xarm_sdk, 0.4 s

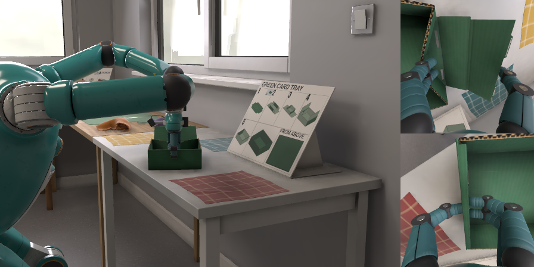R 514 -23 37, -1 -1 -100, 31 95 -2, 4, tips 0 -13 128, 12 9 129, -12 9 129. L 597 212 72, 12 34 -93, 30 88 36, 112, tips 0 65 146, 12 -64 147, -12 -64 146. Base. Camera 65 -1405 365, 36 92 -17, 93 -36 -1
right.set_servo_cartesian([514.2, -22.7, 37.3, -179.1, -0.4, 161.7])
right.set_gripper_position(30)
right.move_thumb(0.0, -12.6, 128.3)
right.move_index(11.5, 9.0, 128.7)
right.move_middle(-11.5, 8.9, 128.9)
left.set_servo_cartesian([596.7, 211.9, 71.6, 158.7, 0.1, 160.9])
left.set_gripper_position(753)
left.move_thumb(0.0, 65.0, 145.5)
left.move_index(11.5, -63.8, 146.8)
left.move_middle(-11.5, -63.8, 146.4)
base.move(0.0, 0.0, 0.0)

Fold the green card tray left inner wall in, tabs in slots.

right.set_servo_cartesian([514.0, -23.1, 29.6, -178.8, -0.6, 161.8])
right.set_gripper_position(0)
right.move_thumb(0.0, 0.1, 122.4)
right.move_index(11.5, -3.4, 121.6)
right.move_middle(-11.5, -2.7, 122.7)
left.set_servo_cartesian([594.5, 202.5, 76.7, 159.2, 0.1, 160.9])
left.set_gripper_position(653)
left.move_thumb(0.0, 60.4, 146.4)
left.move_index(11.5, -63.9, 146.1)
left.move_middle(-11.5, -63.8, 147.4)
base.move(0.1, 0.0, 0.0)
